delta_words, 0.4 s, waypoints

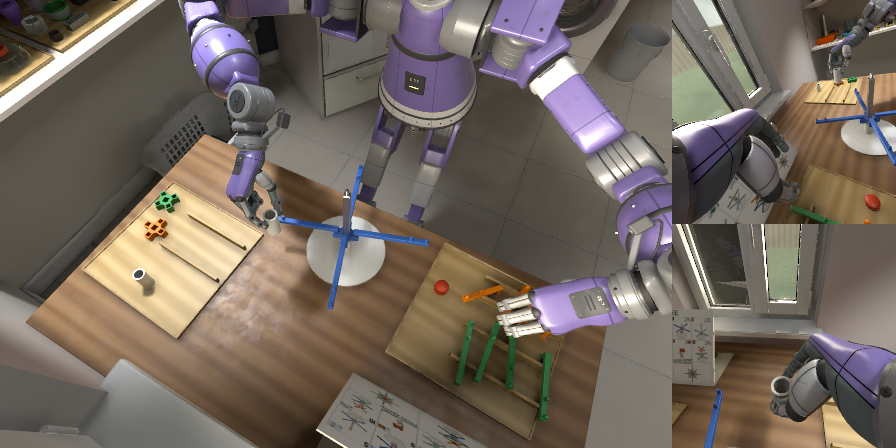R -141 663 412, 41 84 -35, -64 -1 -77, 13, tips 15 27 124, 15 65 125, 6 44 63, -10 43 56. L 291 601 203, -17 96 21, 96 11 27, 45, tips 15 -17 124, 21 -77 125, 4 -77 125, -12 -78 122. Base. Camera 918, -1 86 51, 100 1 0

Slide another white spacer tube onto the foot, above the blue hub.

R right 97 up 59 away 29 ccw 19 close 13t503515497i502486496m500500500r500499501 L up 1 tipaway 0 open 1t501501500i500499500m500500501r500500500 B499500500
